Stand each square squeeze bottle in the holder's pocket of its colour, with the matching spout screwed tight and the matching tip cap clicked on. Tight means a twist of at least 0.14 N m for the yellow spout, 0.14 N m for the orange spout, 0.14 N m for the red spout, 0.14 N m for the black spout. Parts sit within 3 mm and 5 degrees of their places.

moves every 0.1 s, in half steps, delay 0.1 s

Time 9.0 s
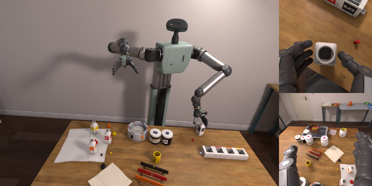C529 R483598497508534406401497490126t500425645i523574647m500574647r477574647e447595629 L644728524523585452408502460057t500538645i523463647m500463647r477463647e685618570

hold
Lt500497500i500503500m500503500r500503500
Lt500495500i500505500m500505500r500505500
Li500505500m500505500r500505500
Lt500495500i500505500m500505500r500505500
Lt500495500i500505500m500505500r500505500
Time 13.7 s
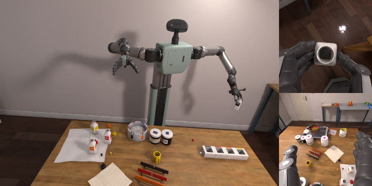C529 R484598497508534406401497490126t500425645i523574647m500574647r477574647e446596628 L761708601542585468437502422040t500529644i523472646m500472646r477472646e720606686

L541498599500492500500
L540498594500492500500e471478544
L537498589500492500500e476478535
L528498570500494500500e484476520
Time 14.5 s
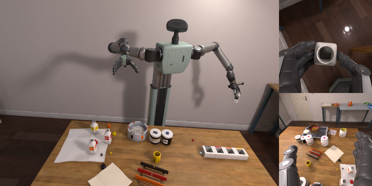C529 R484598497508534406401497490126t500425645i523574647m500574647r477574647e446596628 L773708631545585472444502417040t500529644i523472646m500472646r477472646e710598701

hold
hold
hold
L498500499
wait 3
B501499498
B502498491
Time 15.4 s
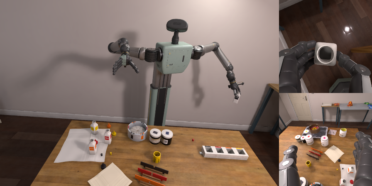C529 R484598497508534406401497490126t500425645i523574647m500574647r477574647e446596628 L773708631545585472444502417040t500529644i523472646m500472646r477472646e710598701

B505495482
B508492473
B510489464
B512487455
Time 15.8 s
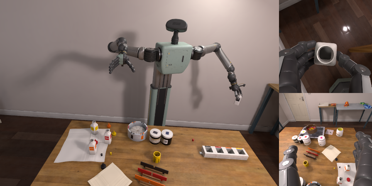C529 R475597500503534406400496495126t500425645i523574647m500574647r477574647e444596633 L772708619543585469440502420040t500529644i523472646m500472646r477472646e711598692

B514484447
B516482440
B517480435
B518479430
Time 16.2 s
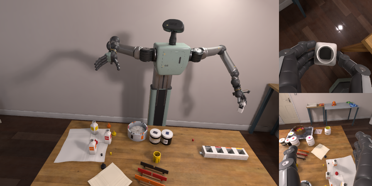C529 R449598511489534407401496511126t500425645i523574647m500574647r477574647e440596647 L760708581538585463428502431040t500529644i523472646m500472646r477472646e712598663

B519478426
B520477423
B521476421
B521476419
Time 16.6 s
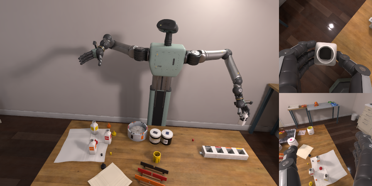C529 R416598533468534412406496533126t500425645i523574647m500574647r477574647e437596668 L735708532529585456414502448040t500529644i523472646m500472646r477472646e706598623

B521476421
B520476422
B519477425
B518479429
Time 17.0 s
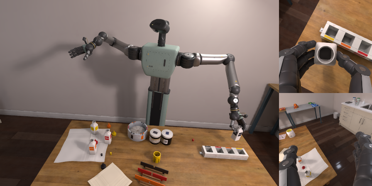C529 R386598564448534422416496555126t500425645i523574647m500574647r477574647e439596690 L695708486517585450404502471040t500529644i523472646m500472646r477472646e690598581

B517481435
B516482441
B514484448
B512487455
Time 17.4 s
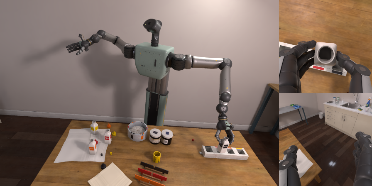C529 R367598596433534434429497570126t500425645i523574647m500574647r477574647e445596709 L654708457507585448400502491040t500529644i523472646m500472646r477472646e669598551

B510490463
B508492473
B505495482
L502500501 B502498491
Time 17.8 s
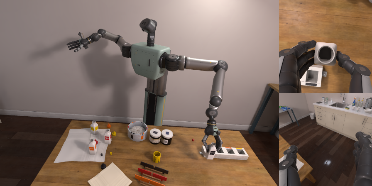C529 R359598616426534442438497578126t500425645i523574647m500574647r477574647e450596718 L629708444501585447400502502040t500529644i523472646m500472646r477472646e654598536

hold
hold
hold
hold
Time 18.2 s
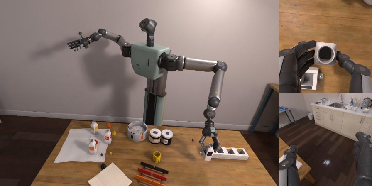C529 R359598619425534444439497579126t500425645i523574647m500574647r477574647e451596720 L625708443500585447400502504040t500529644i523472646m500472646r477472646e652598534

hold
L508500517
L521502537e505480520
L530502554500502500500e504462524
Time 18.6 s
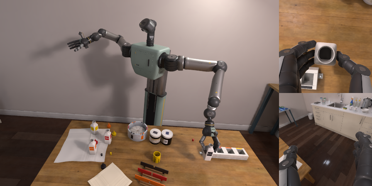C529 R359598619425534444439497579126t500425645i523574647m500574647r477574647e451596719 L626708444500585447400502504040t500529644i523472646m500472646r477472646e652598535

L535502562e500450521
L537504567500502500500e496448513
L538506565500502500500e493450504
L535510562500504500500e490456497
